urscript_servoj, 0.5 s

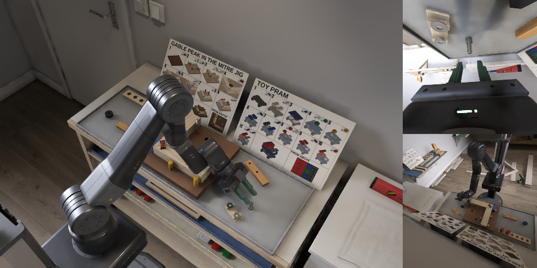R joints 21 53 105 -94 48 -27, 490 -342 82, 0 -80 -60, 100 -1 0, 34. Torso joints 470. Base. Camera -173 -611 1226, 53 39 -75, 59 -80 0
servoj([0.3728, 0.9306, 1.8392, -1.6391, 0.8419, -0.4648])
rq_move(176)
set_torso([0.470])
set_base([0.000, 0.000, 0.0000])

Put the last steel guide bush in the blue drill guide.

servoj([0.3782, 1.0155, 1.8204, -1.7026, 0.8468, -0.3768])
set_base([0.000, 0.000, 0.0001])
